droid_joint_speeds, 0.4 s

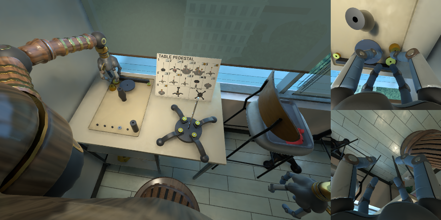R joints 107 89 -128 134 60 -65 -55, 303 -499 934, 0 0 -100, 0 100 0, 80, tips 0 -50 179, 50 0 179, 0 50 179, -50 0 179. L joints 65 86 -108 74 91 -72 -17, 694 607 983, -2 0 -100, -90 44 2, 40, tips 0 30 179, 30 -1 179, 0 -30 179, -30 0 179. Torso joints 470. Base. Camera 101 22 1702, 52 17 -84, 31 -95 0

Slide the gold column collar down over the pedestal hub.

[0.00, 0.00, 0.00, 0.00, 0.00, 0.00, 0.00, 0.59, 0.000, 0.000, 0.000, 0.000, 0.000, 0.000, 0.000, 0.000, 0.000, 0.000, 0.000, 0.000, 0.03, -0.12, -0.01, -0.24, 0.00, 0.06, -0.23, 0.79, 0.000, 0.000, 0.000, 0.000, 0.000, 0.000, 0.000, 0.000, 0.000, 0.000, 0.000, 0.000, 0.001, 0.000, 0.000, 0.000]
